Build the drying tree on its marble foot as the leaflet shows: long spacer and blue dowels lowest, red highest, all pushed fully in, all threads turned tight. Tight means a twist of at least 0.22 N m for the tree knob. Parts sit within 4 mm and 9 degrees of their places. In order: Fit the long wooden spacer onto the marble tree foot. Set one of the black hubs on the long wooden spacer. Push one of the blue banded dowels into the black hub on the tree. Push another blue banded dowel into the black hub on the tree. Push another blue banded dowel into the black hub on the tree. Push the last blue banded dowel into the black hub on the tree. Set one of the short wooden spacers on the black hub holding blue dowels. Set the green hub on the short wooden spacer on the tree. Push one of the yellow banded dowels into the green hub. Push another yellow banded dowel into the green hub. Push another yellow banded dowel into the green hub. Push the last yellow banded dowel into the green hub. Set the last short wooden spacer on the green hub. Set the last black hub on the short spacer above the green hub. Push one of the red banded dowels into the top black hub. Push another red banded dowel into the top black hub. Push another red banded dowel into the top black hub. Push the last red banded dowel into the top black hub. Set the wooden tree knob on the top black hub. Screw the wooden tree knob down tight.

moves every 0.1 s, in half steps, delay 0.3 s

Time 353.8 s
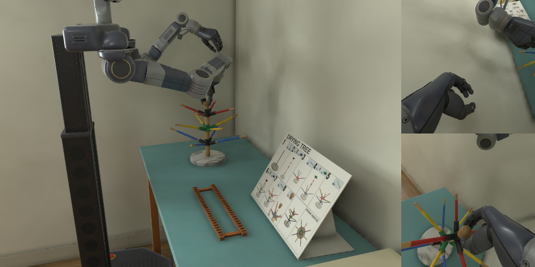C519 R503602675500600499452501588025t515527624i524568625m507568625r490540563l479539557e494562583 L517545734552582526433520571019t515470624i524436626m506436625r490460566l479461560e422561733

R498500497500588500500
R500498496500590500500r500501498l500501498
R499498498500592500500
R501498497500594500500
R500498496499596498500m500493498r499501498l500501499
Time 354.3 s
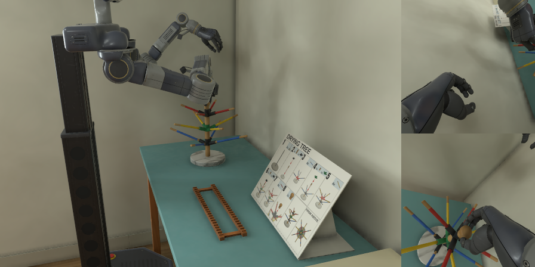C519 R503602675500600500534500594025t515527624i524568625m506567625r491540559l479539554e496565572 L517545734552582526433520571019t515470624i524436626m506436625r490460566l479461560e422561733

R501498497499596498500e478486579
R501498497500596500500
R501498497500596500500t500514496r500502499l500501499
R498498497499574498500
R498498497499536498500
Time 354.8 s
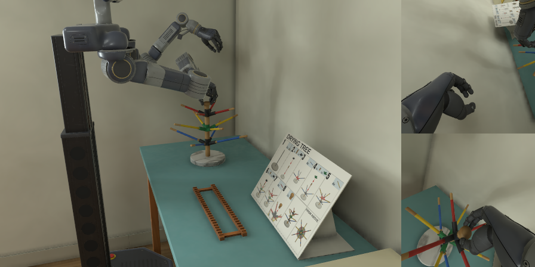C519 R503602675500600500594500534025t516526624i524567625m506566625r490541556l478541552e493563586 L517545734552581526433520571019t515470624i524436626m506436625r490460566l479461560e422561733

hold
hold
hold
Rt501508498i499497499m500497499
R500500496500492500500t499500500i500499500m500499500e506494494
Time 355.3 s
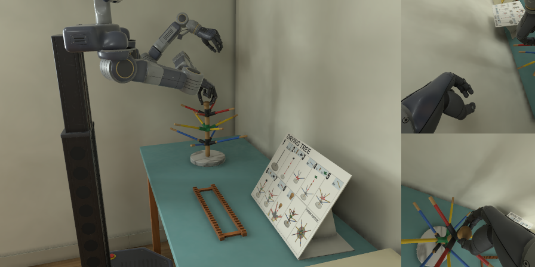C519 R503602675500600500600500491025t515526624i524566625m506566625r490543556l478542551e486562599 L517545734552582526433520571019t515470624i524436626m506436625r490460566l479461560e422561733

R500500496500458500500t500499500i500502500m500502500e524498462
R500500496500420500500t500498500i500503500m500503500
R497500495501404502500t499497500i500504500m500505500
R498498497501400502500i500503500e531508416
R496500498500398500500i500502500m500504500r500499501l500499501
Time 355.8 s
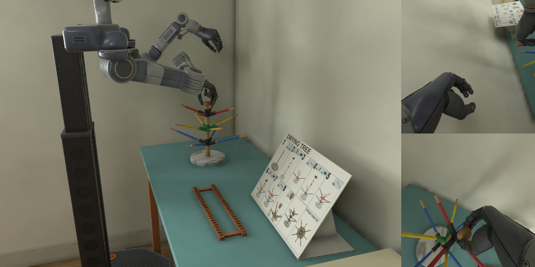C519 R503602675500600500600500504028t515524624i524567625m506566625r490543556l478542551e488562596 L517545734552581526433520571019t515470624i524436626m506436625r490460566l479461560e422561733

R495500499502400499500i500502500m500502500r500499502
R493498500503404501500r500498506l501498505e512500451
R497496499501410502500r500499504l501499503
R499496498501412502500l501499506e503496489
R499498498504412502500r500498503
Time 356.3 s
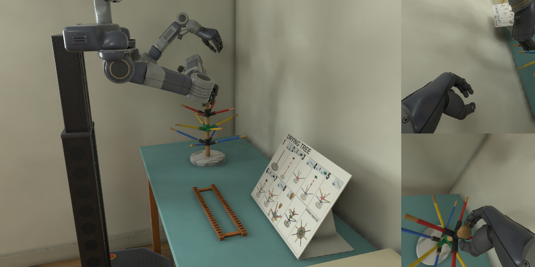C519 R503603674500600499551501586036t515521624i524572625m506573625r490542557l478541552e496565576 L517545733552582526433520571019t515470624i524436626m506436625r490460566l479461560e422561733

R499496498503412501500r500498503l500499504
R496498498501408502500r500499503
R496498500501408502500
R497498499503416501500r500501501
R498498497502422499500r500501501
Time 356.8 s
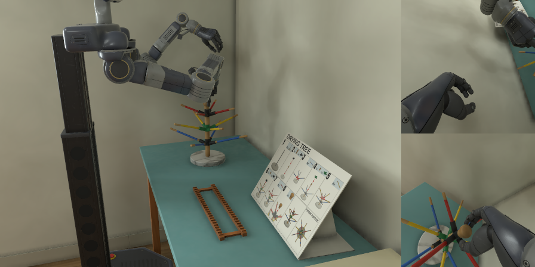C519 R503603674500600499479501598037t515521624i524572625m506573625r490539563l479539559e496564575 L517545733552582526433520571019t515470624i524436626m506436625r490460566l479461560e422561733

R498498497502446499500r500501501
R496498498500478500500
R499498494499496498500r500500501
R499498494
hold
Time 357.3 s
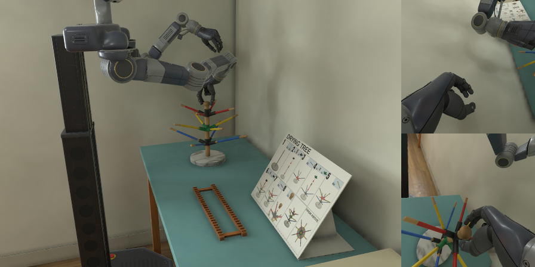C519 R503602675499600500419499558037t515521624i524572625m506573625r490540565l478539560e490557595 L517545734552582526433520571019t515470624i524436626m506436625r490460566l479461560e422561733

R498500497500500500500
hold
Rt500505500i500496500m500495500
hold
R498498497t500505500i500496500m500495500
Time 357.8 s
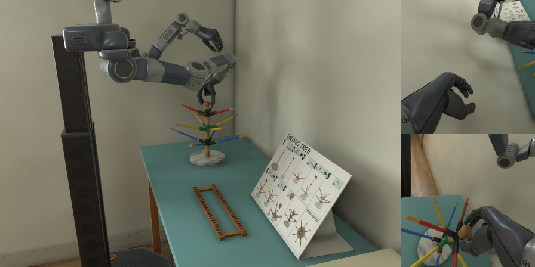C519 R503602674500600500418500558037t515521624i524572625m506573625r490540566l478539560e490556596 L517545733552581526433520571019t515470624i524436626m506436625r490460566l479461560e422561733

R498498497500502500500t500505500i500496500m500499500
Ri499500500
R498500497500502500500t501504499i499499500m500497499
R498500497500512500500t501509498i499496499m500493498r500500497l501501498e508500486
R498500497502540499500t501513496i499492498m500491497
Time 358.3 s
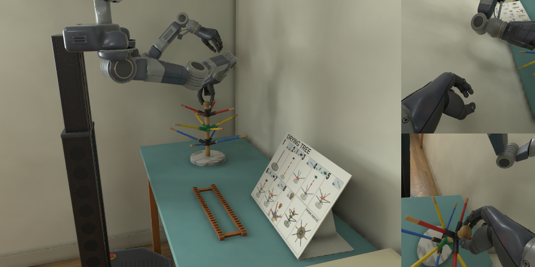C519 R503602675500600500419500558028t515526625i524568625m506569626r490540566l478539560e490556596 L517545733552582526433520571019t515470624i524436626m506436625r490460566l479461560e422561733

R498498497502568499500r500500497l501500497
R500498496500584500500t501514496m500492497r500500497l500500498
R500498496500590500500l500500498e516520427
R498498497500592500500i499492498r500500497l500500498
R498498497500590500500r500500497l501501498
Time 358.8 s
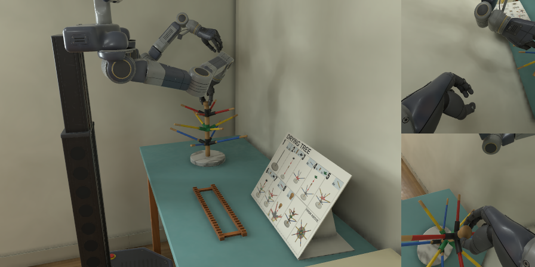C519 R503602675500600500445501583026t515527624i524568625m506568625r490540563l479539557e494560585 L517545733552582526433520571019t515470624i524436626m506436625r490460566l479461560e422561733

R498498497502588499500e503502482
R501498497502588499500r500501497l500501498
R501498497500588500500
R499498498500592500500
R501498497500596500500r499501499l500501498e488488561
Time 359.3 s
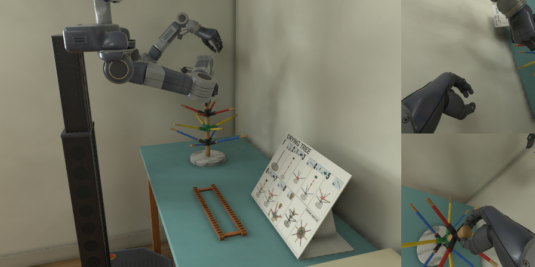C519 R503602675500600500525500597025t514527624i524568625m507568625r491540559l479540554e497563571 L517545734552582526433520571019t515470624i524436626m506436625r490460566l479461560e422561733

R501498497500596500500
R501498497499596498500
R501498497499596498500i499494499r500502499e464488587
R500498496500578500500
R500498496500540500500
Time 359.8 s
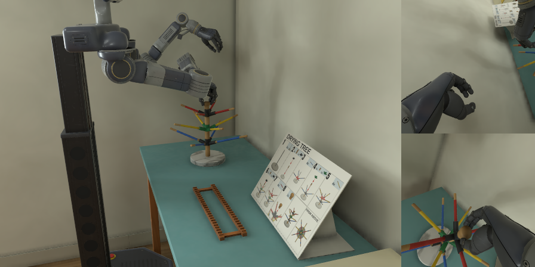C519 R503602675500600500586500551025t515526624i524567625m507567625r490541557l478542551e494562583 L517545734552582526433520571019t515470624i524436626m506436625r490460566l479461560e422561733

hold
hold
hold
R498498497500500500500
hold
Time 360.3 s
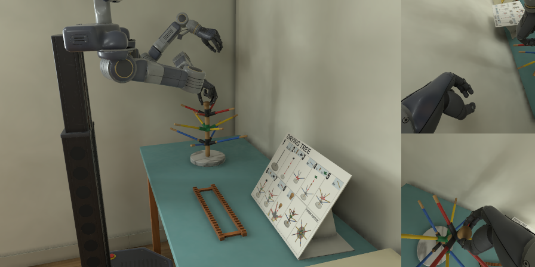C519 R503602675500600500600500500026t514526624i524567625m507567625r490543556l478542551e488560597 L517545734552582526433520571019t515470624i524436626m506436625r490460566l479461560e422561733

Rt502516496m499494498
hold
R498498497500500500500
hold
hold
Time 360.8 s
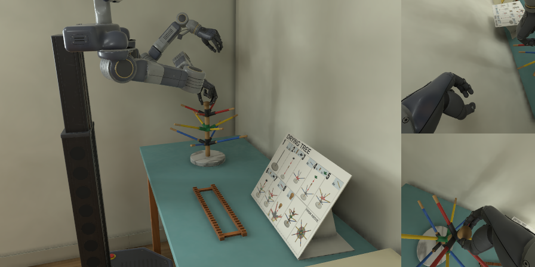C519 R503602675500600500600500499025t515526624i524567625m506566625r490543556l478542551e488560597 L517545734552582526433520571019t515470624i524436626m506436625r490460566l479461560e422561733

hold
R500498496500498500500t502512498i499495499m500495499
R500500496500490500500t501504500i500498500m500498500
R500500496500454500500t500499500i500501500m500501500
R500500496500414500500t499498500i500502500m500503500e536508424
R500500496500396500500t499497500i500504500m500504500
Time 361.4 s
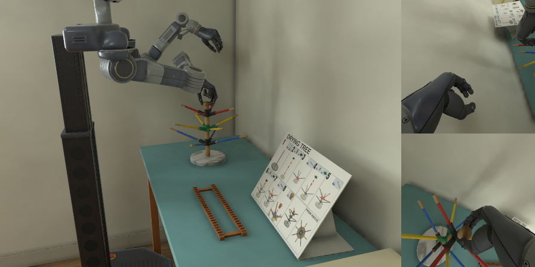C519 R503602675500600500600500501026t515526625i524567625m506566625r490543556l478542551e488560597 L517545734552582526433520571019t515470624i524436626m506436625r490460566l479461560e422561733

R498500497501392502500t499497500i500504500m500504500e527508413
R496498498501398502500
R496496500503404501500m500502500r500498504l500498504e514494447
R496498500503408501500l500499503
R497496499503412501500r500498507l501498506
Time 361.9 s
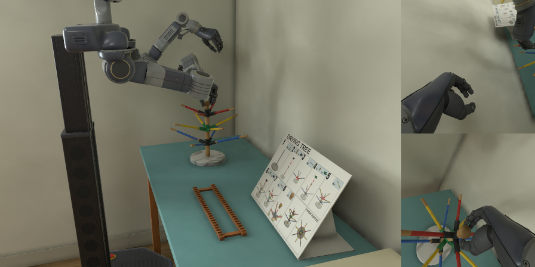C519 R503603674500600499568501573034t515522625i524571626m506571625r490543556l478542551e495562579 L518545733552582526433520571019t515470624i524436626m506436625r490460566l479461560e422561733

R499498498503414501500r500500504
R499498498503412501500r500500504l500500503
R498498497501410502500l500500502
R497498499500410500500r500500502l500500502e487478567
R497498499500412500500
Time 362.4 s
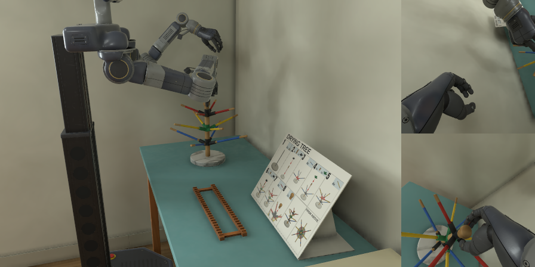C519 R503603674500600499491501600036t515521625i524572626m506572625r490541563l479539557e497563572 L517545733552582526433520571019t515470624i524436626m506436625r490460566l479461560e422561733

R497498499502424499500r500499501
R496498498503456501500r500499501
hold
hold
hold
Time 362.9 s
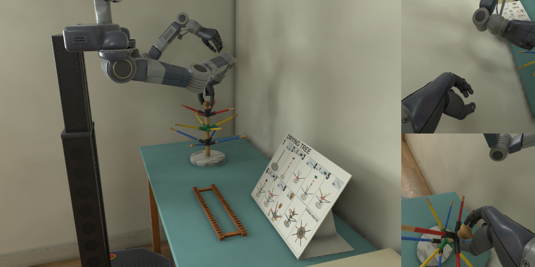C519 R503603675500600500425500566036t515521625i524572626m506572625r490540566l479539559e493558590 L517545734552582526433520571019t515470624i524436626m506436625r490460566l479461560e422561733

hold
hold
hold
R496500498
hold
